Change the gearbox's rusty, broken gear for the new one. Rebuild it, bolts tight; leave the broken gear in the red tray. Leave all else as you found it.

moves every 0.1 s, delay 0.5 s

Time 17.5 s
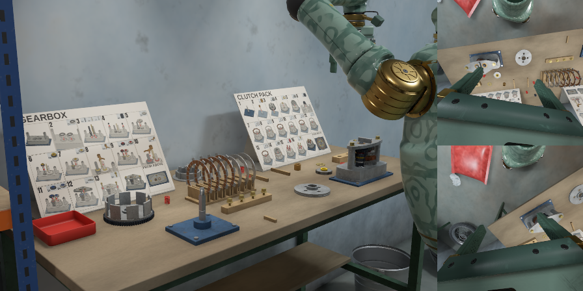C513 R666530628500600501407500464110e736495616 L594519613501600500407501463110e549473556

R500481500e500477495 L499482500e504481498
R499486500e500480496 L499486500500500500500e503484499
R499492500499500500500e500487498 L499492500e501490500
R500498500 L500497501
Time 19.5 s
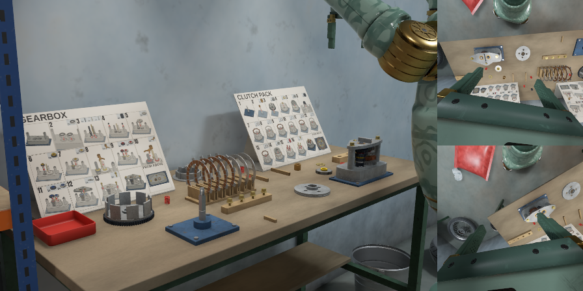C513 R663516641500600501410500457110e733476629 L592505620501600500410500456110e556458558

B527467536
B527468535
B525469533
B524471531
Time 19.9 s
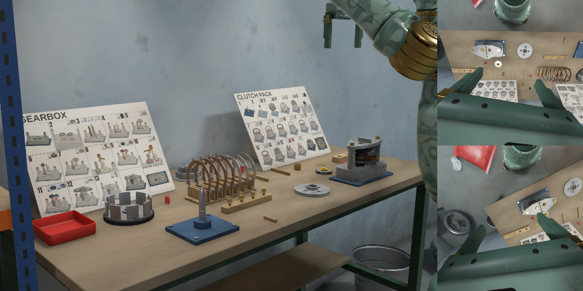C513 R658516656500600501414500448110e729476652 L589505629501600500415500448110e560458563

B522474528
B519477525
B515481521
B512485517
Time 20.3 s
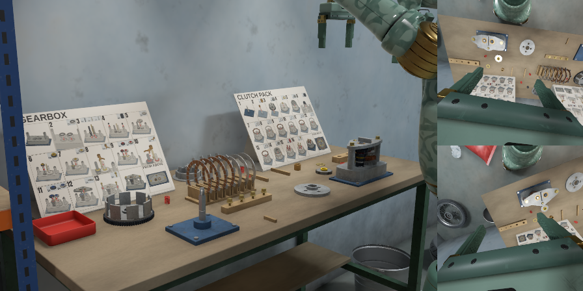C513 R651516674500600500421500439110e722476675 L585505639501600500421500438110e563458569

B509489512
B505493507
hold
hold
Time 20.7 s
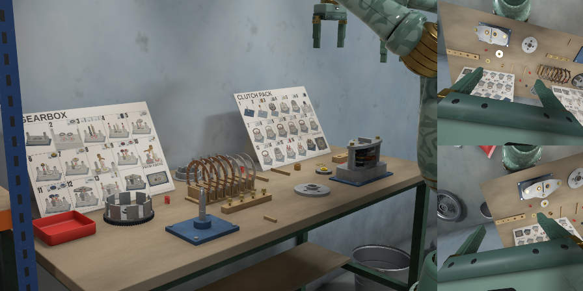C513 R645516683500600500425500434110e716476691 L583505644501600500426500433110e565458573

hold
hold
hold
hold
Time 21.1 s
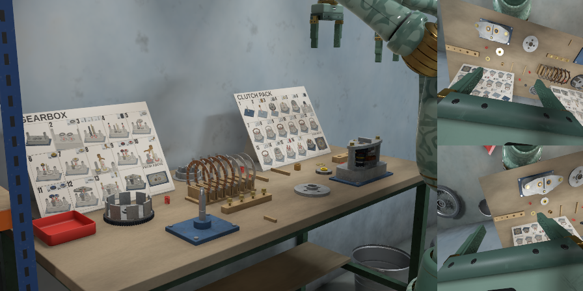C513 R643516686500600500427500432110e714476696 L582505646501600500427500431110e566458574

hold
L497508491
L493518483
L489528474
